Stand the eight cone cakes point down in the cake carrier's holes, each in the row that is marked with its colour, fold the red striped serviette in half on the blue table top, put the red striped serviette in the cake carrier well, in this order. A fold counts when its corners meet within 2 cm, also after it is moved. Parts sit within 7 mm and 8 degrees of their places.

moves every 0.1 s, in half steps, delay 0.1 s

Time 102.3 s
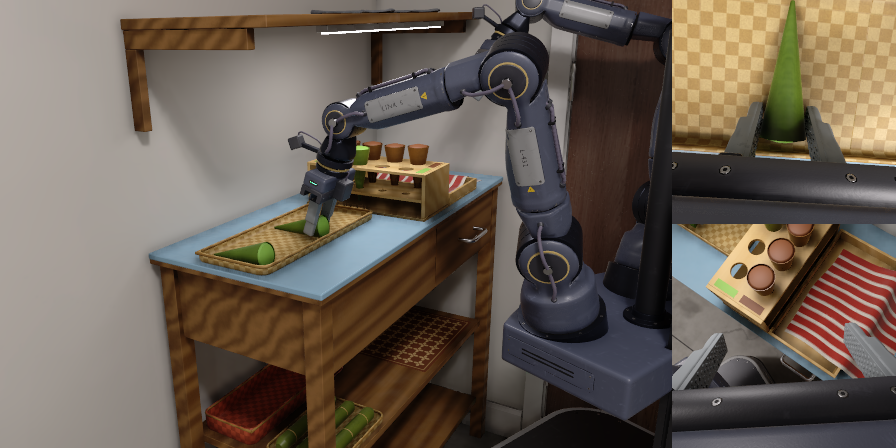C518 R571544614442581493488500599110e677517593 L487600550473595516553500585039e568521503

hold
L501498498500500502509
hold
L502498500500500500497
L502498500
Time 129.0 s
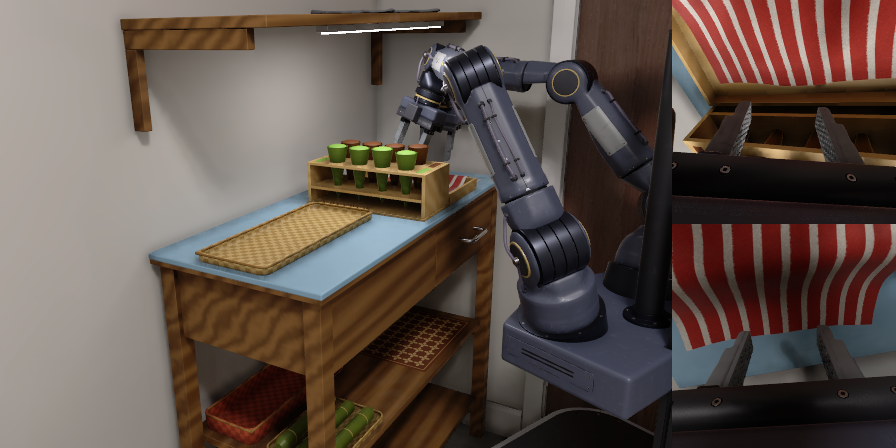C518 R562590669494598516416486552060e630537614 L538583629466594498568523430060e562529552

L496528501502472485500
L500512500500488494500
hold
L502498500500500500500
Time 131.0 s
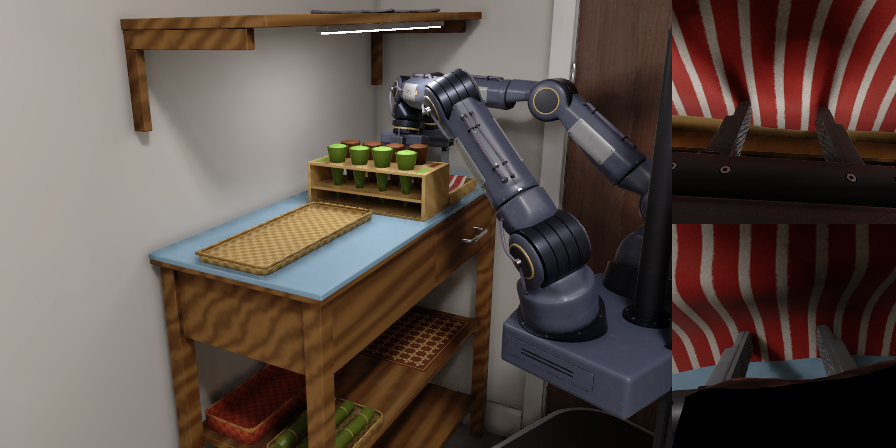C518 R561603669502600503416500555060e623548620 L536602631488598482584500446060e556539564

R502506500 L500506498
hold
hold
hold
R502504500501500498494 L500504498500500500494
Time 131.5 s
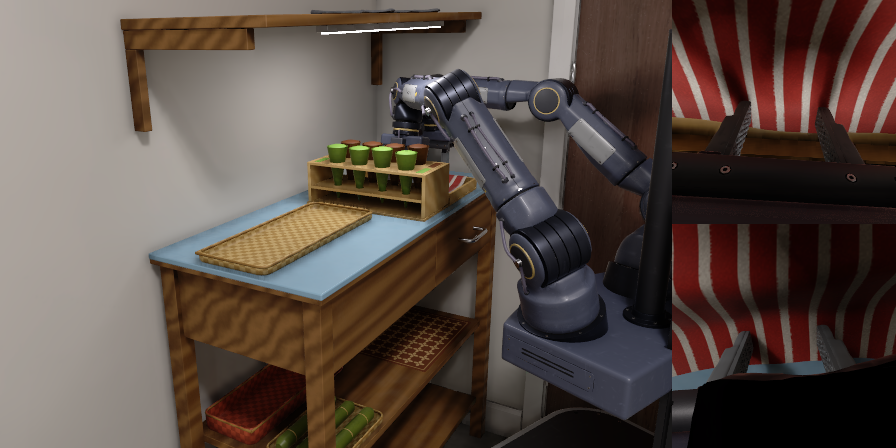C518 R561604670501600503416500554060e623548621 L536602631488598482584500446060e556540565

R502504500501500498490 L500504498502500500490
R502504500502500500490 L500504498502500500490
R501504498502500500490 L501504498502500500490
R500504500503500497490
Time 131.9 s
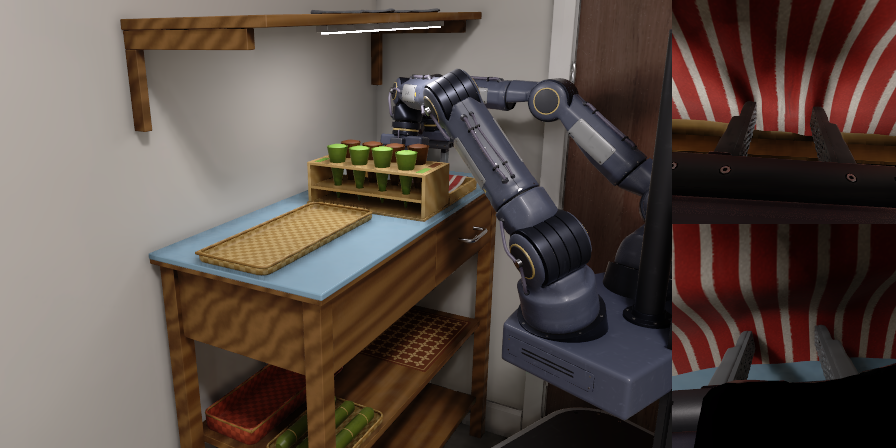C518 R561604670502600503416500554050e622548621 L536602631489598483584500446044e555539564

R500504500503500497490 L500504500502500500495
R501504498502500500490
R501504498502500500490 L500504498502500500493
hold
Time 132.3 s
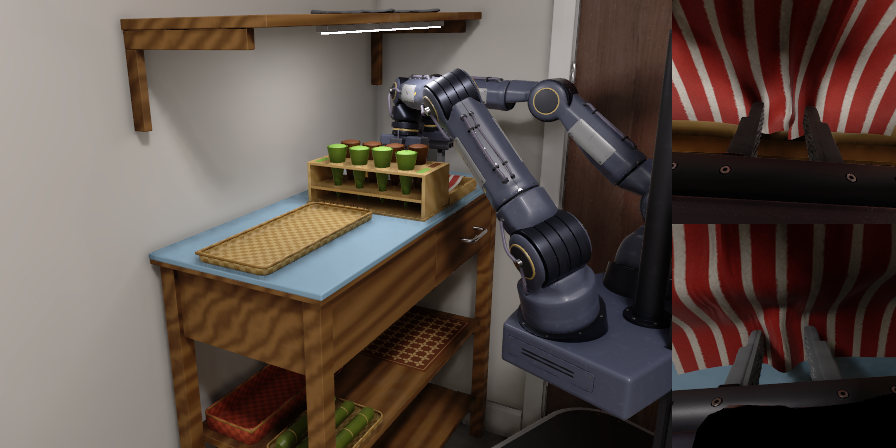C518 R561604669503600505416500554032e622548620 L536602631490598484584500446031e555539564

R500504500501500498492 L500506500502500500494
Re490506492
R502504500504500499493 L501506498502500500494
hold
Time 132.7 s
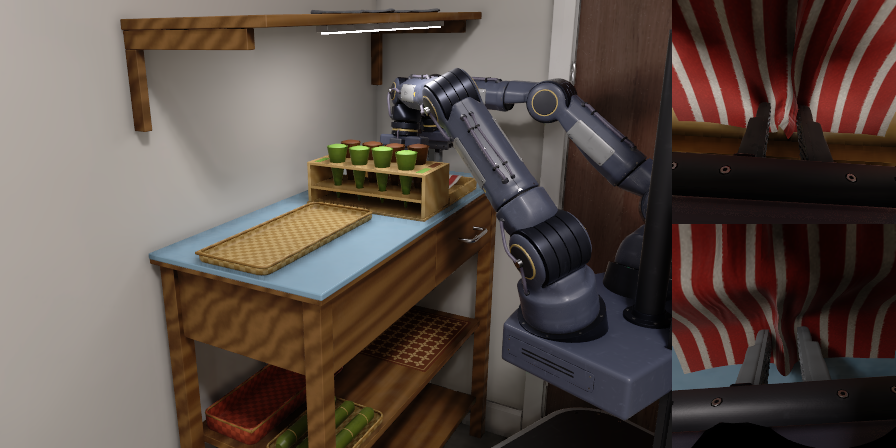C518 R561604670504600506416500554019e621548619 L536602632490598485584500446019e555539563

R502504500501500498494 L500504498502500500493
R500504500501500498500
R500504500501500498494 L500504498502500500494
R502504500502500500494 L501504498502500500494
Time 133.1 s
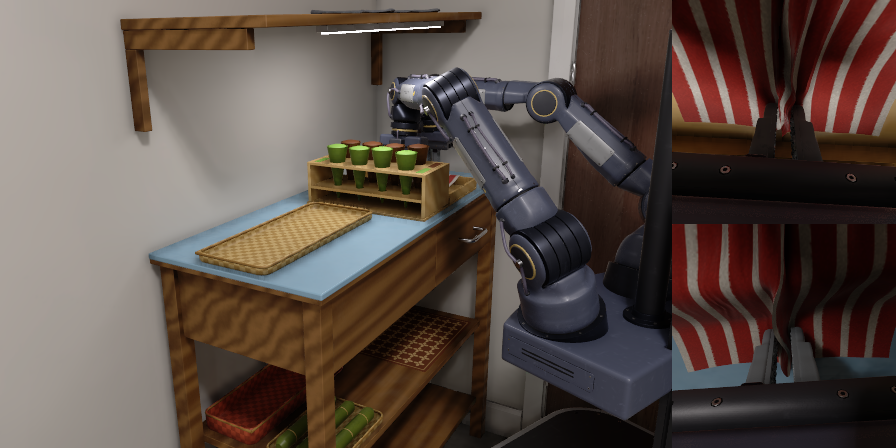C518 R561604670505600507416500554013e621548618 L536602631491599487584500446012e554539562

R502504500504500499500
R502504500501500498495
hold
R502504500
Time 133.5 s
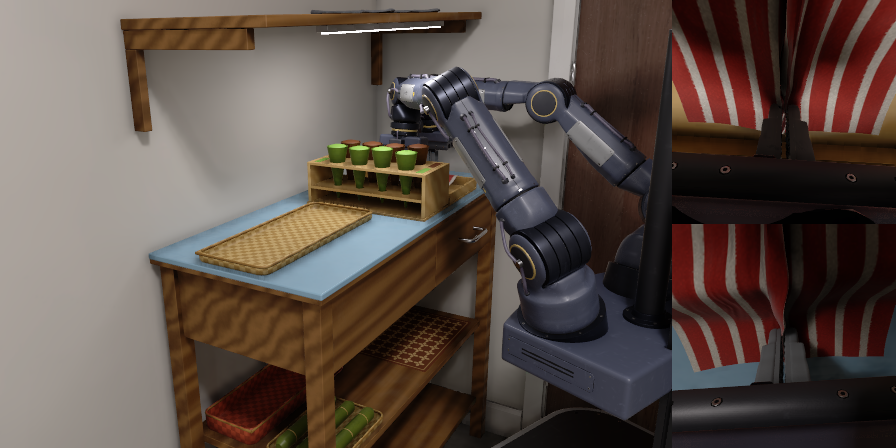C518 R561604670506600508416500554002e620548618 L536602631491599488584501446004e554538562

hold
R502498500 L501498498
R502490500 L501492498
R502482500 L501484498
R501478498 L502478500
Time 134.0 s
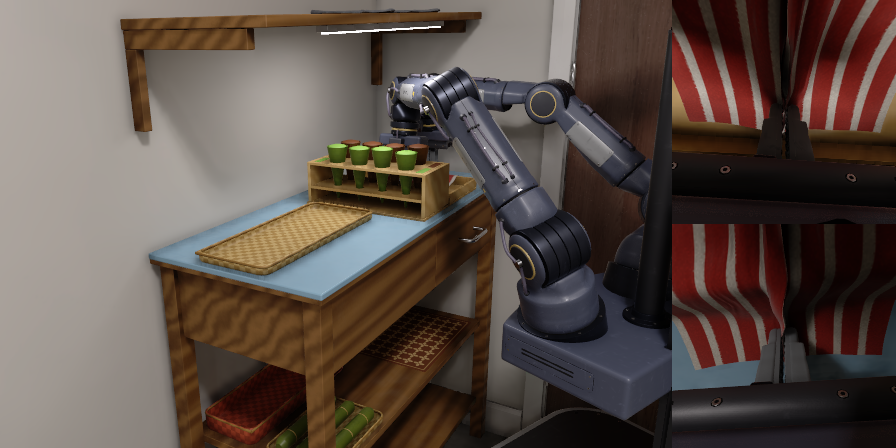C518 R561603670506599508416501554002e620548618 L536602631492599487584500446003e554538562

L502484500500500500495
R501494498
hold
hold
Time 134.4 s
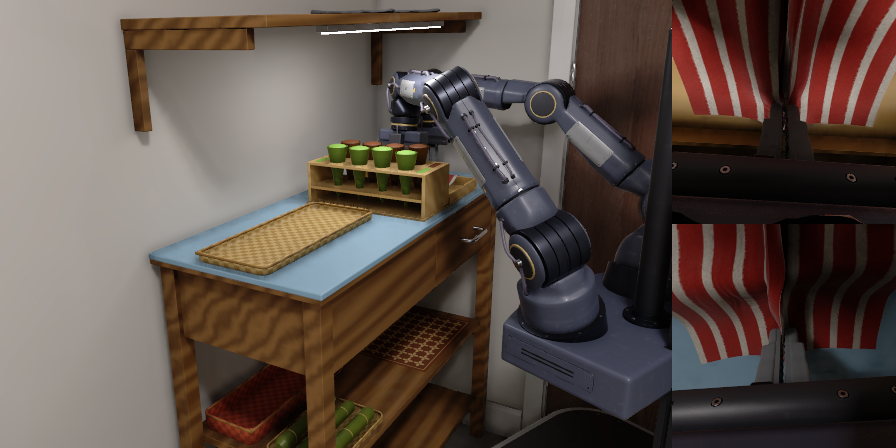C518 R561600670506599508416501554002e620549618 L536599631492599487584500446003e555538562

hold
hold
hold
R502486500503500503500 L501490498505500505500
R504470501506500509500 L501476498514500513500
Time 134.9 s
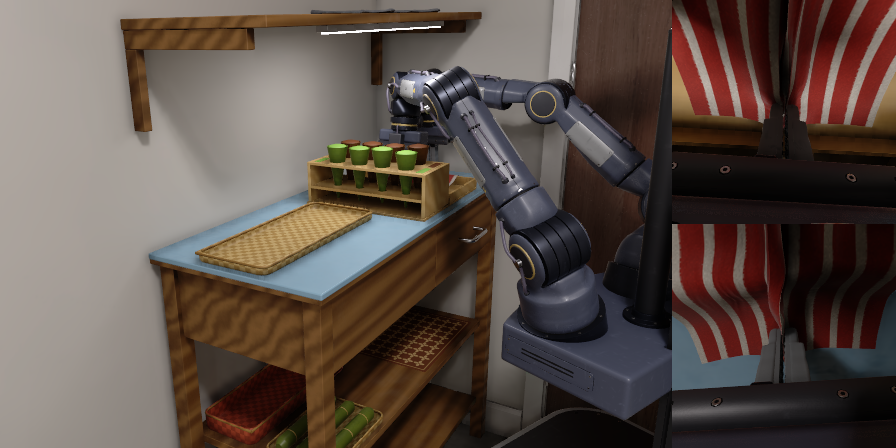C518 R561600670506599508416500554002e620548618 L536599631491599487584501446002e555538562

R506446499510502516500 L503454495525502525500
R508430498514502521500 L502436493531502533500
R510420498519502528500 L506424492537504540500
R514422499525506535500 L508422492538506546500
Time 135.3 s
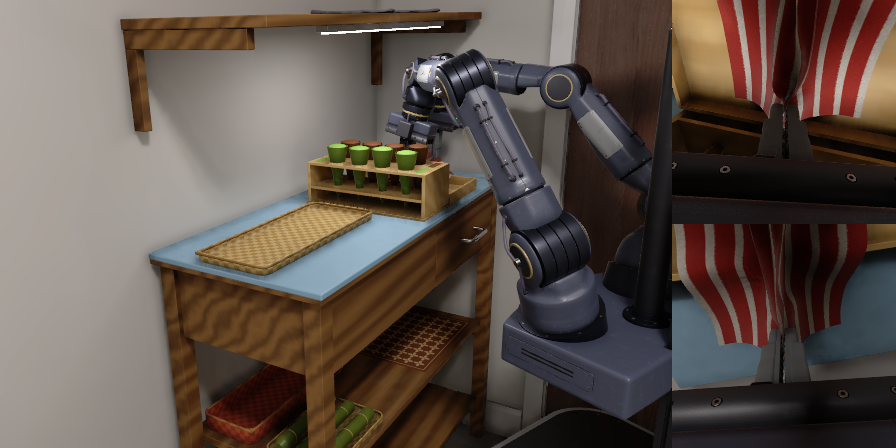C518 R562588670493598517417485554002e627540614 L536588631472596506581527448002e559530551

R521424495531510540500 L511426493538508546500
R532430490531514542500 L512432499533514543500
R551442483524526539500 L513444511528526536500
R569458479515536535500 L515458527519538528500
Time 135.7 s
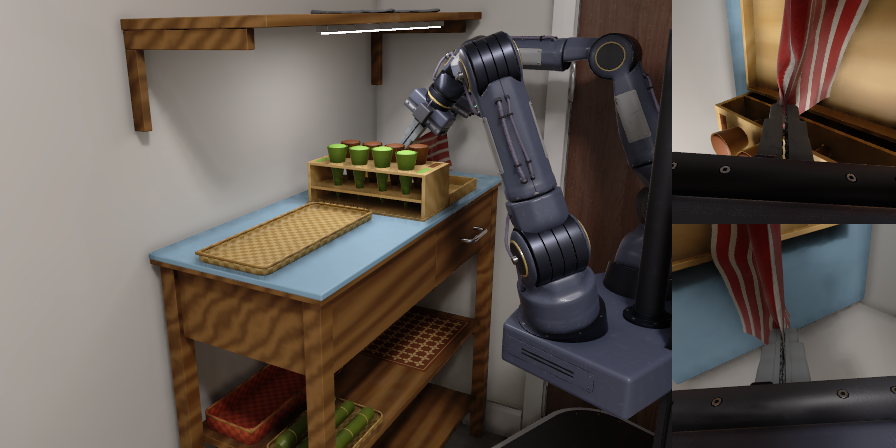C518 R567573668469587539432451554002e648524603 L538573630445576534561564453002e566522534

R579472476508544533500 L516470548509550520500
R583484479501548531500 L519480567502554518500
R577492487499548527500 L520490588498554515500
R566498494498546525500 L522496597495552514500
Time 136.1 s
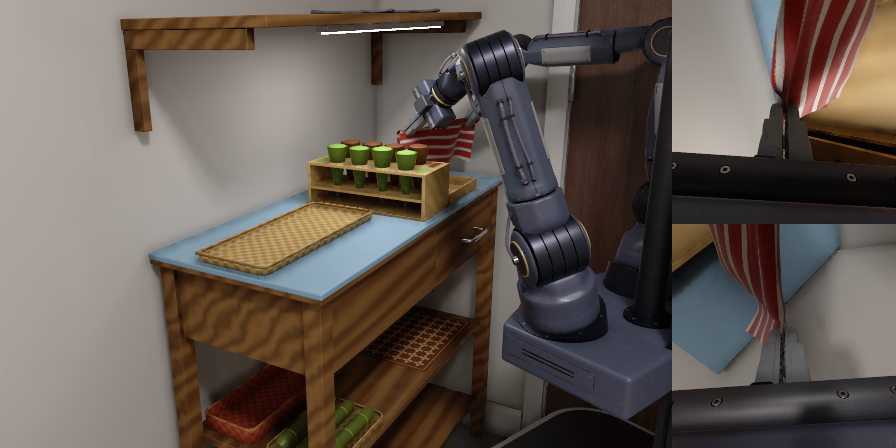C518 R584567664464576554467435568002e670517593 L542568642451566557531574441002e566521530

R555500497498546523500 L523500601495550514500
R543502500499544521500 L525500599497548513500
R530502505500538516500e498498484 L521502592499542511500
R521504509501536512500e481496480 L518504590499538511500
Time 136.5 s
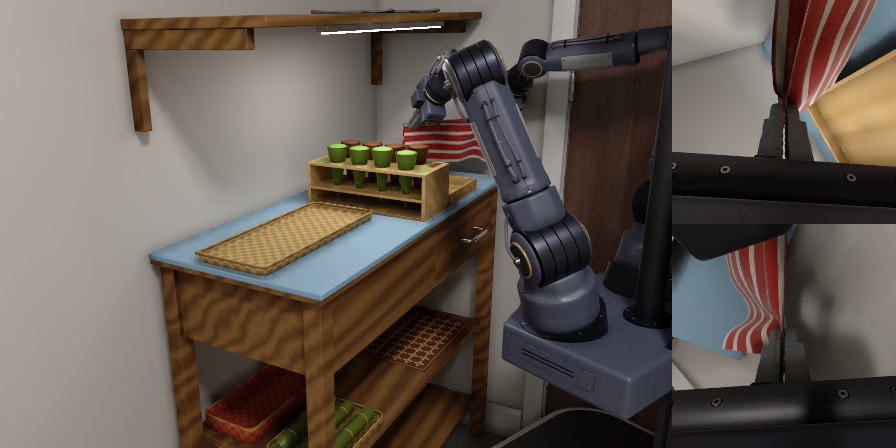C518 R594568664471571564501433574002e680517590 L547568664469564570500573432002e562525543

R513504511502536510500 L519506586500536508500
R509504512502534510500 L521508583500536508500
R507506513502532508500 L522508579500534506500
R508510516501528506500 L521510569501530504500
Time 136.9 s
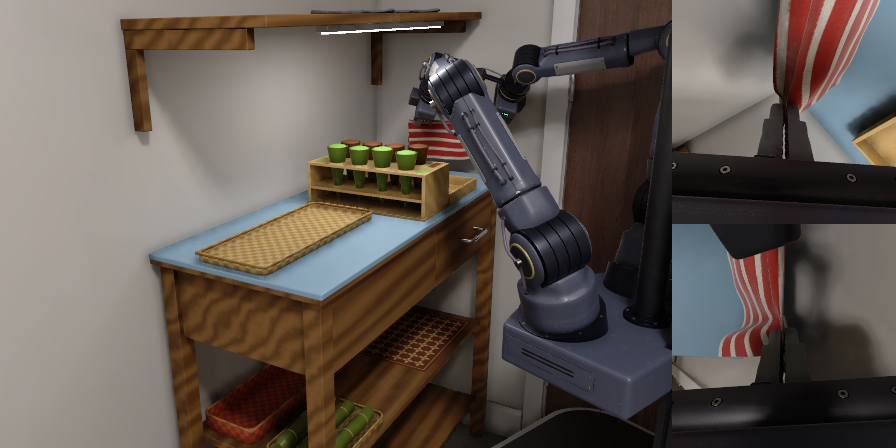C518 R597569667483568571525433570002e675516586 L552569683485564576476572435002e557535558

R508512516499524502500 L521512561500526502500
R508512516498520500500 L519514551500522502500
R507508513498516500500 L515512535500514502500
R506506507498510500500 L508508523500508500500
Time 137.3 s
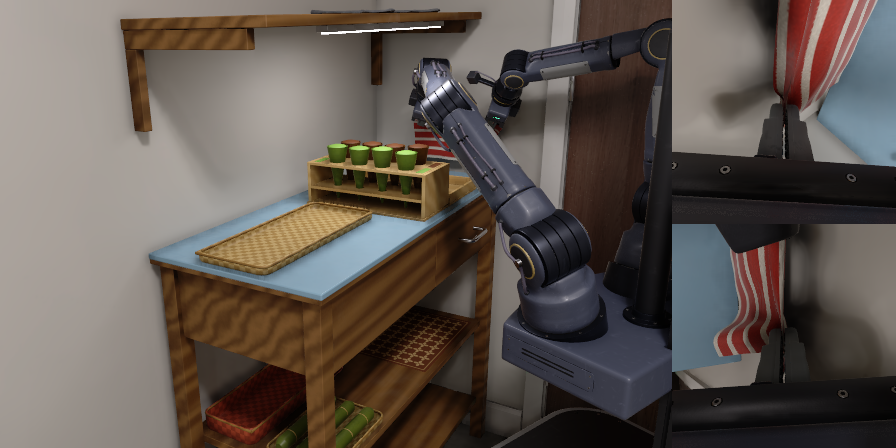C518 R598572671494568573538434565002e666516584 L557572695499563577463572441002e555545571

L503504512500504500500
hold
R501498498500500500500
hold
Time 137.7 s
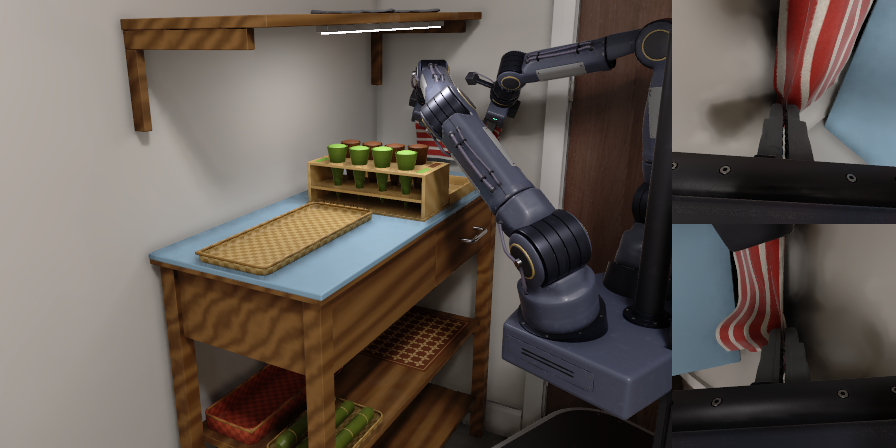C518 R599572672496568573540434564002e663517584 L558572698501563577461572442002e556548575

hold
hold
hold
R499498496
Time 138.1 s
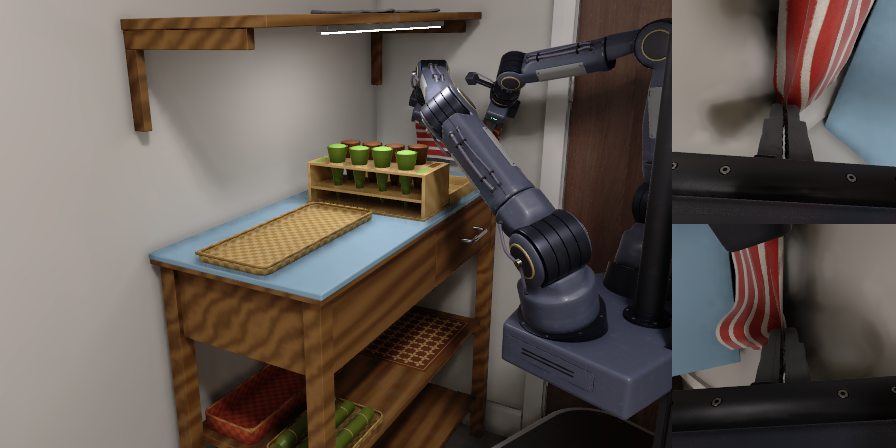C518 R599572672497568573541434564002e663517584 L558572698501563577461572442002e556548575

hold
R501498496
hold
hold
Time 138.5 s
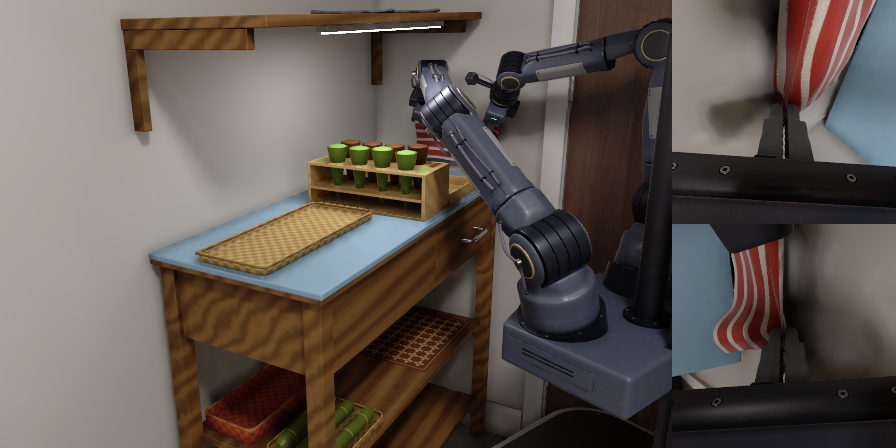C518 R599572672497568573541434564002e663517584 L558572698501563577461572442002e556548575

hold
hold
hold
hold
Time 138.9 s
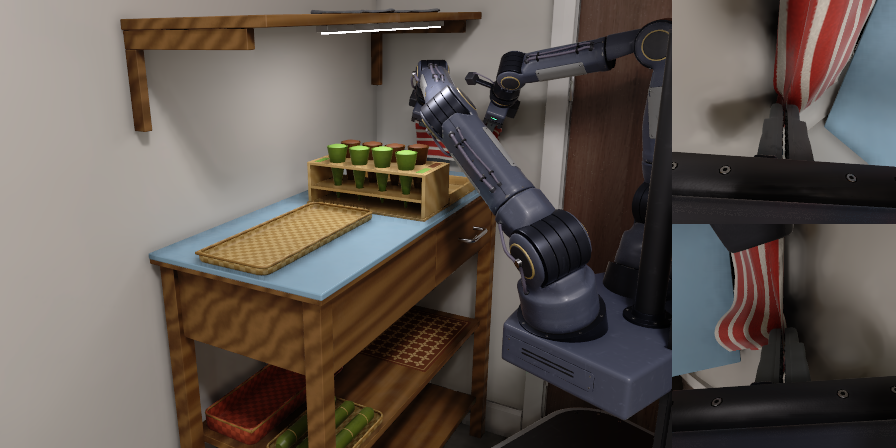C518 R599572672497568573541434564002e663517584 L558572698501563577461572442002e556548575

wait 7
R501498496497504497500 L497502497500500498500
R501498496492508492500 L497502497500502494500
R499500494484514485500 L497502495500506490500
R499500494479520483500 L497504495499508486500
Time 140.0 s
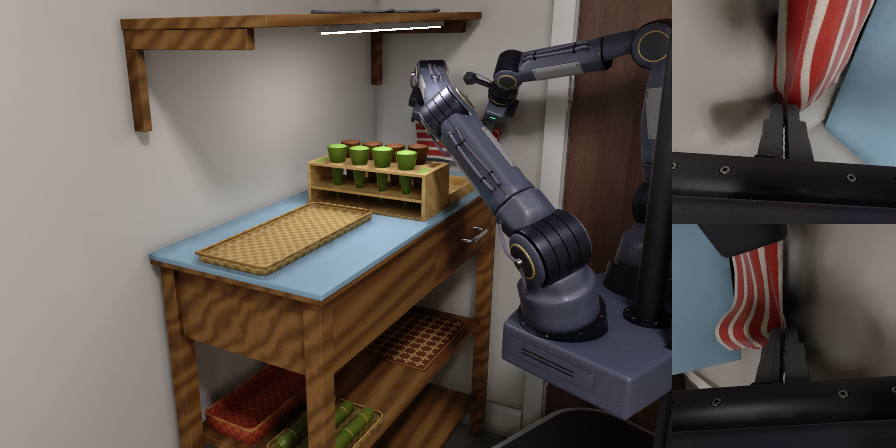C518 R599572672501570571541435564002e660517584 L558572697503563578462573443002e555549575

R498502492476524479500 L496502493500510484500
R498502492474524478500 L498502492500512485500
R498502492474524478500 L498502492500514485500
R500502494476520479500 L500502494499514488500
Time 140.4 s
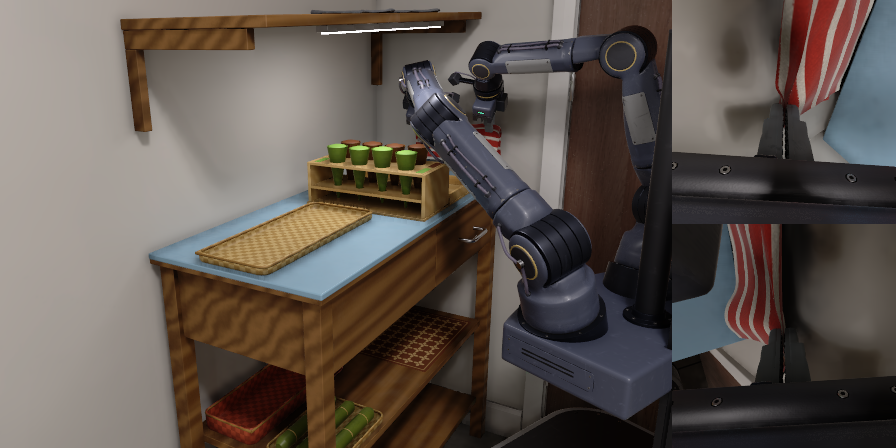C518 R598573671523580556542440568002e645521588 L557573696516562577466576445002e550552574

R500500494482516484500 L499500494500510490500
R501500496487510491500 L503500495500506494500
R501500498495506495500
hold
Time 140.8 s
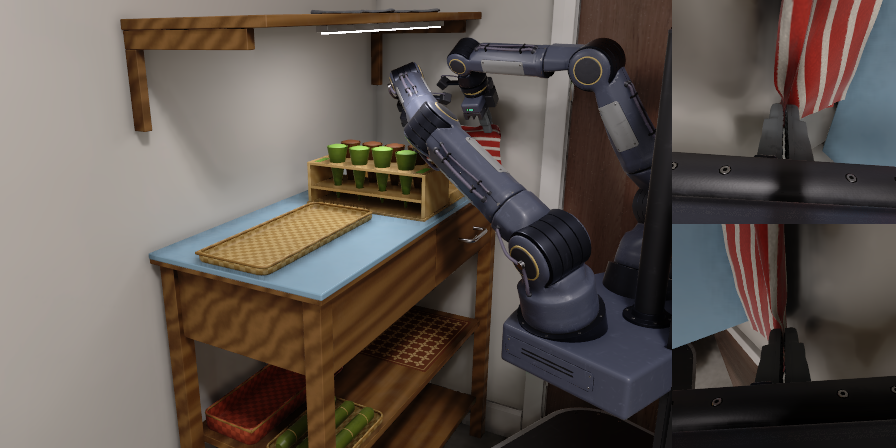C518 R598573670538583542544444571002e634527594 L557574696526561575467579448002e548556575

hold
hold
hold
hold
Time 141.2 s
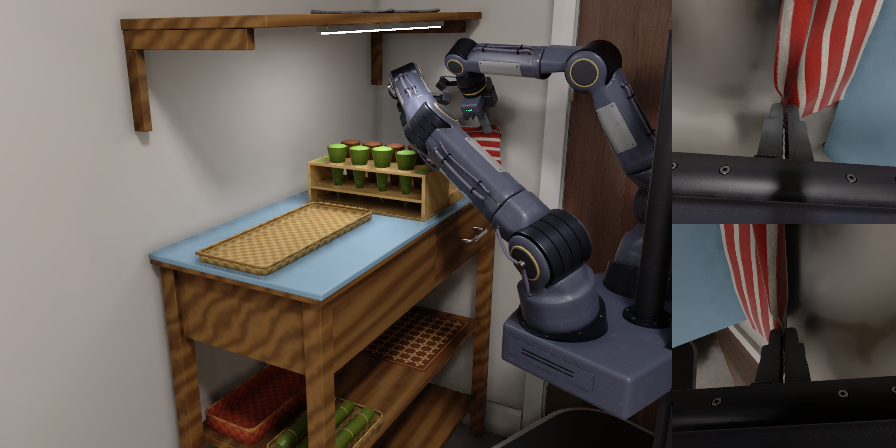C518 R598573670540583540544445571002e633528594 L557574695526560575467579448002e548556575

hold
hold
R506504507502498501500 L506504507499498502500
R508510516504496501500 L508510516
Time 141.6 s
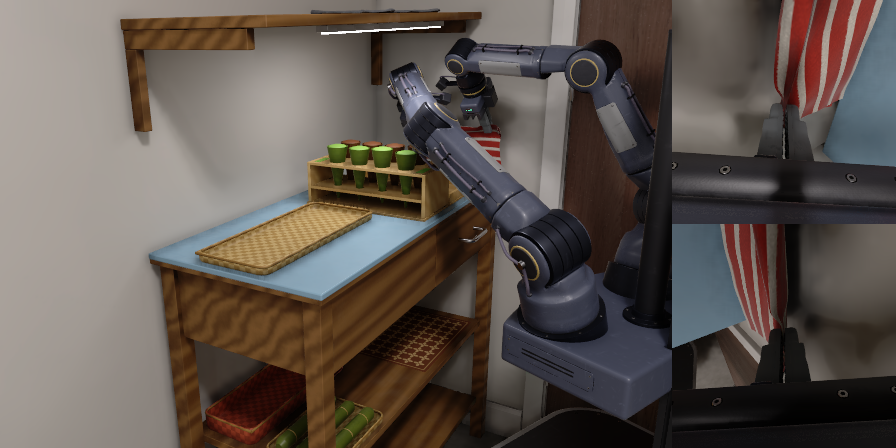C518 R598573670540583540544444571002e633528594 L557574696526561575467579448002e548556575

R509512520504496499500 L511512520497498505500
R508512516504498499500 L508512516497498505500
R504512507 L504512509497498505500
R502512500 L500512500495498503500
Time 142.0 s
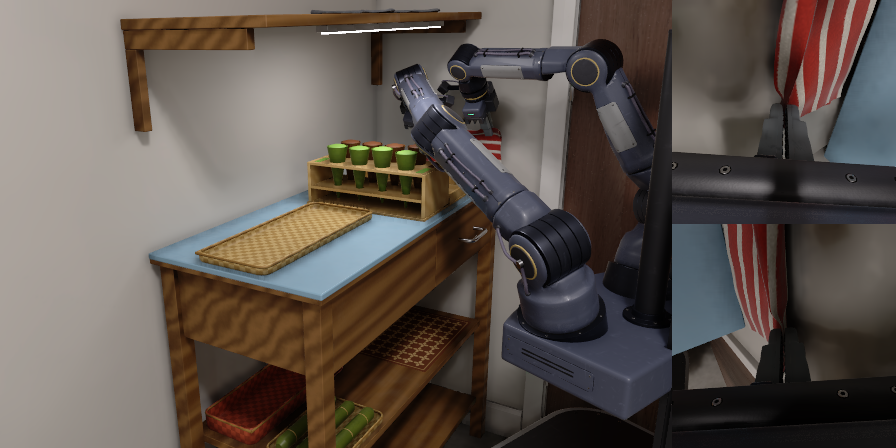C518 R599576674539581543542443570002e634528595 L558576699523563574466577446002e552558580

R496512493497500503500 L496512491495500503500
R492512485495500503500 L494512485493502504500
R488514478493502504500 L488512478491502506500
R485516473491502504500 L485514473489502507500
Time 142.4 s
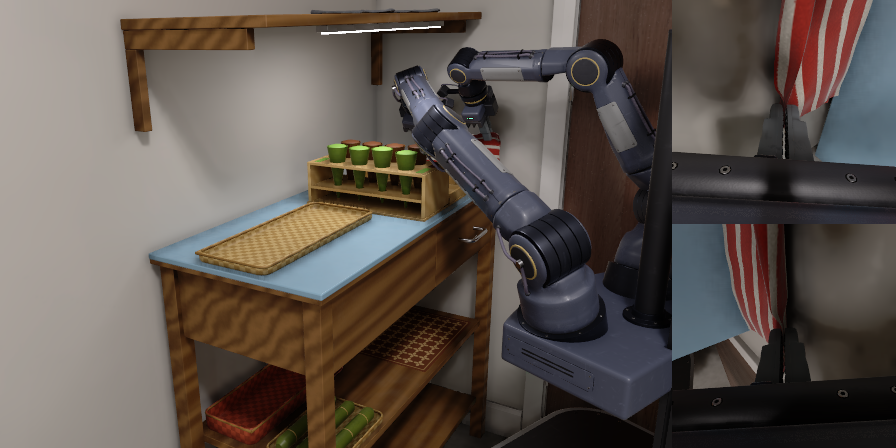C518 R598579672538583541544445571002e634528595 L557580698521567571464573442002e552558580

R483516467489500507500 L482518468485502508500
R481520464489500507500 L479522464484502508500
R478526462490500509500 L478524462482500511500
R478530462489500507500 L478528460478500512500
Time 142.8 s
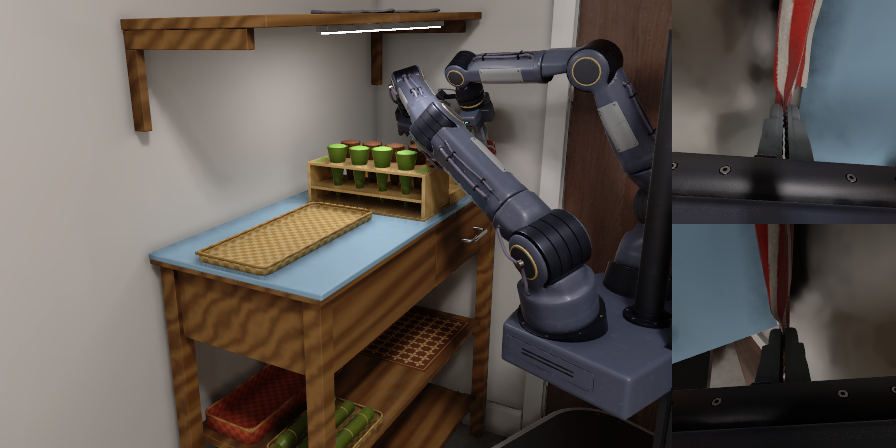C518 R594584665534587535546452575002e634528595 L553584691518576563459564435002e551557578

R481532464488500509500 L480532462474500513500
R481536464486500510500e495502497 L481536466475500515500
R481540466484500512500 L483542465475500516500
R482542469485498514500 L482542468477500516500
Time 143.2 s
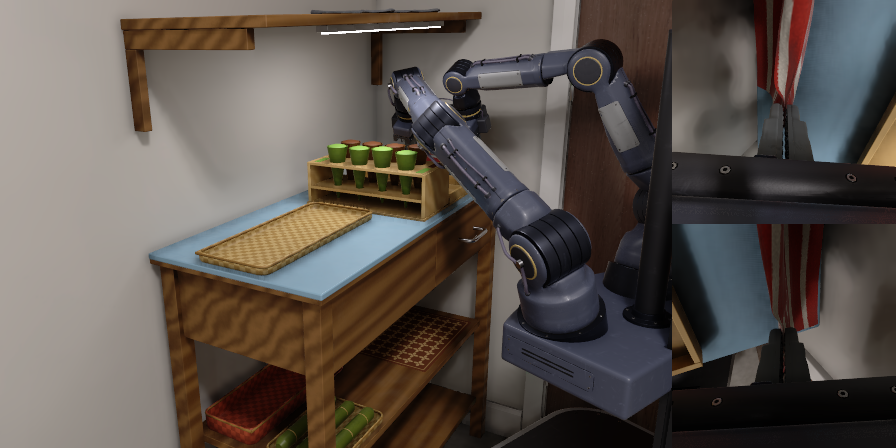C518 R589591658528592526549463579002e634528594 L548592684510587548453547425002e552556579

R485540475487498514500 L485540473479500514500
R488536478489498513500 L490536478481500513500
R491530482489500513500 L492532484483500513500
R495522487490500511500 L495524489486500512500
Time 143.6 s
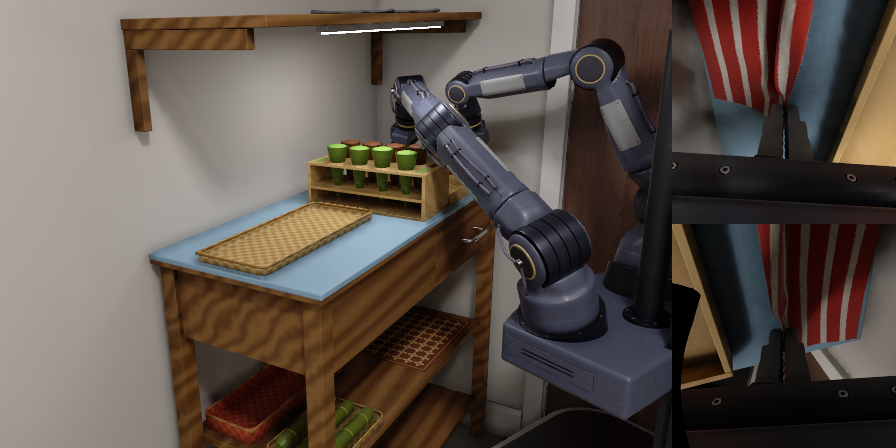C518 R586600652519597518551475582002e635527595 L545600678500594534449530419002e554557581

R498512492 L496512493
hold
L501500498
hold
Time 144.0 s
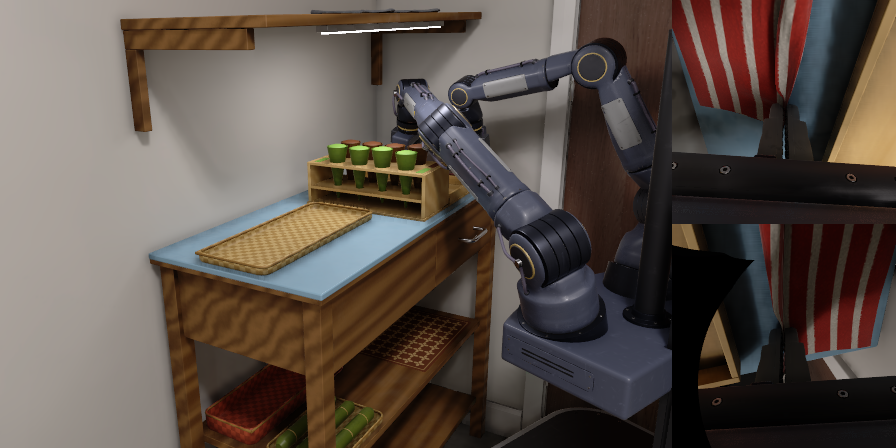C518 R585603651515598514552480583002e637527596 L544603677497595530448524418002e556558582

hold
R500498500500500500536 L501496498500500500536
R500496500 L501494498
hold
R501494498 L502496500
R501488498
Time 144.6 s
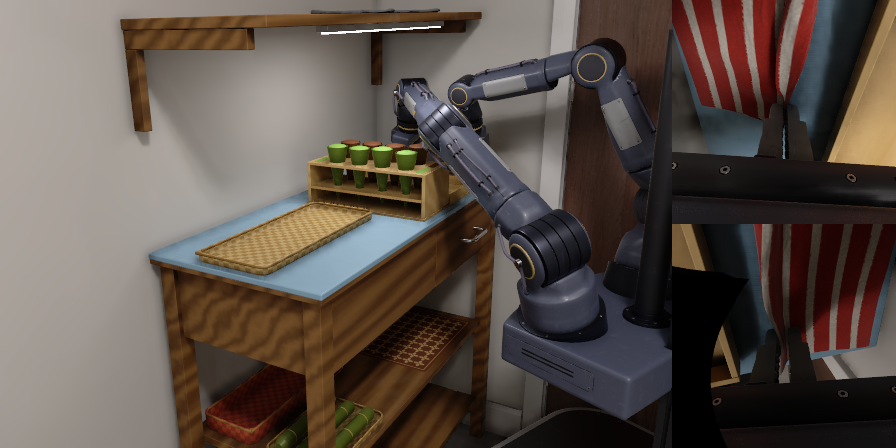C518 R585602651515598514552480583016e637527596 L544602677497595530448524418002e556558582

R499480496500500502500
R497472497502498510500 L500498498
R497470495507496519500
R501472496512496532500 L501490496
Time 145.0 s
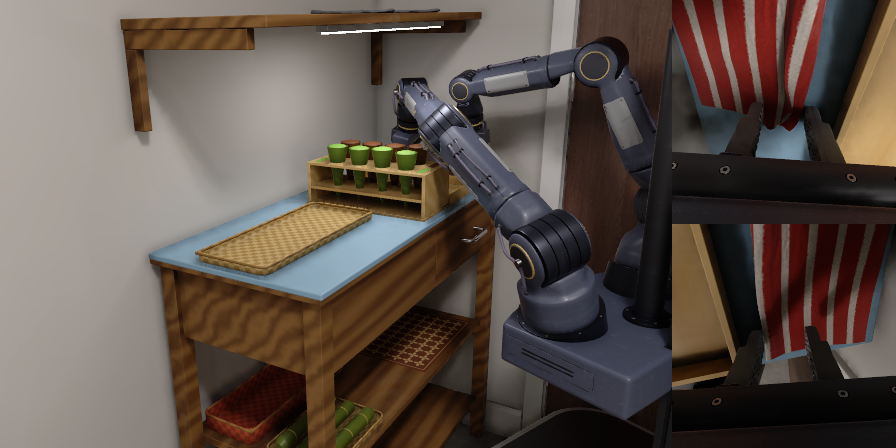C518 R585599651512598515552481583038e639525595 L544602677497595530448524418038e556558583

R501478498515496544500 L502482493
R502478500516494548500 L502472491500498506500
R501476498516492548500 L500466492500498515500
R503480497514494538500 L499464496499496529500
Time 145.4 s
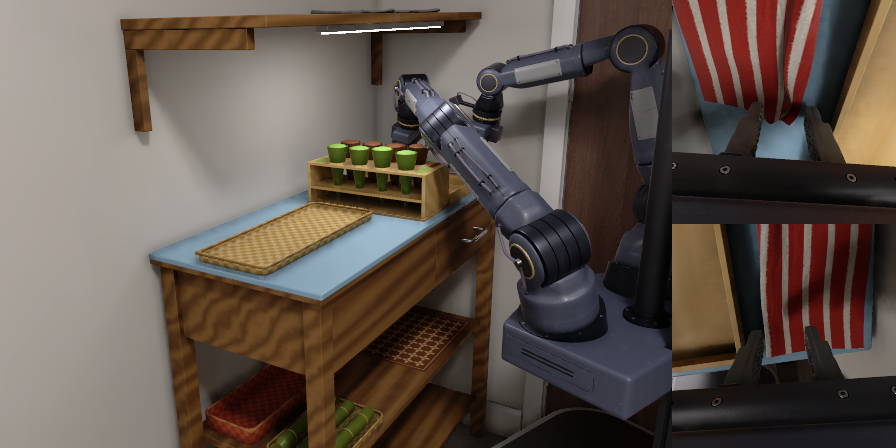C518 R585594651483595525553488584038e657519593 L544599676495595530448523417038e557557582

R501484498509496529500 L500464500500494539500
R500492498506498515500 L500472500500496535500
L498478499500498527500
R500500498500500500500 L498488499500498515500
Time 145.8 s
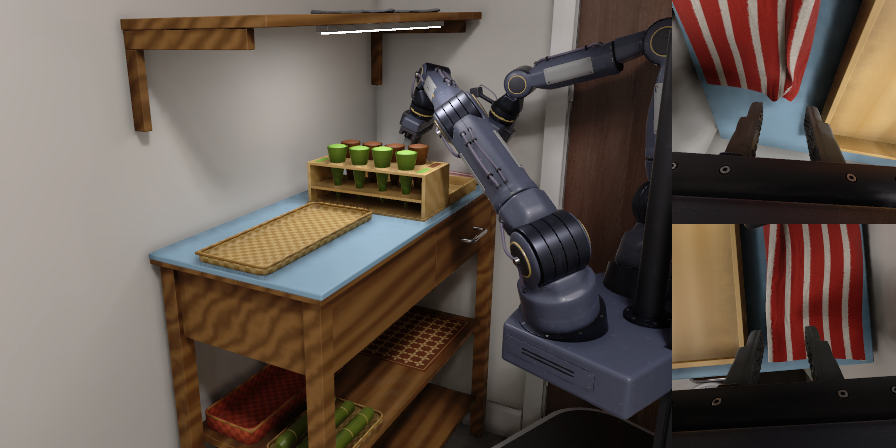C518 R585590651462587531553493585038e671517592 L544592676472591529447510416038e564551582

hold
R501498498
hold
hold
